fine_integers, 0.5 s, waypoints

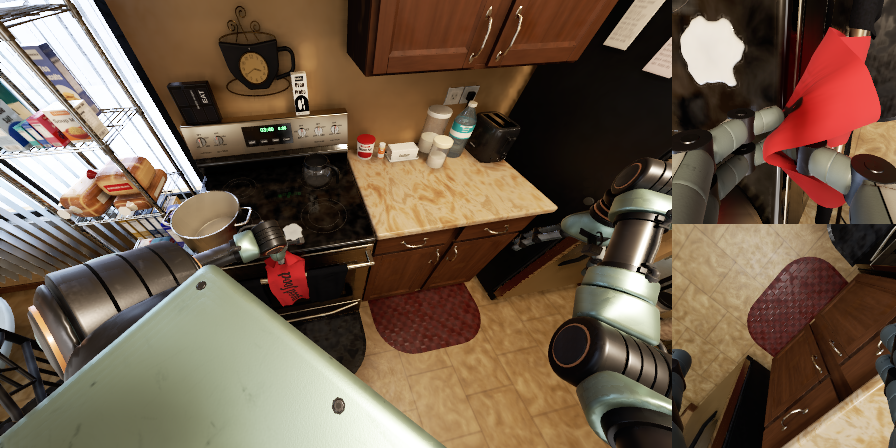R 653 -239 1164, 0 0 -100, 0 100 0, 126, tips 0 -75 146, 12 74 147, -12 74 147. L 355 435 984, 29 32 -90, -64 -64 -43, 0, tips 0 2 140, 12 -8 145, -12 -8 145. Head 34 50. Camera 109 37 1645, 53 36 -77, 56 -83 0
65319,-23903,116421,-27,31389,4,12610,0,-7488,14559,1152,7362,14674,-1151,7362,14675,35496,43512,98351,-25110,10403,-2086,0,0,158,14020,1152,-825,14501,-1151,-790,14469,5993,8808

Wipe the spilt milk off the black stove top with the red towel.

65342,-23872,116419,-33,31380,15,12610,0,-7487,14560,1152,7360,14675,-1151,7360,14675,35503,43591,98358,-25108,10401,-2083,0,0,-1956,12603,1151,1363,13294,-1151,1388,13346,5995,8808
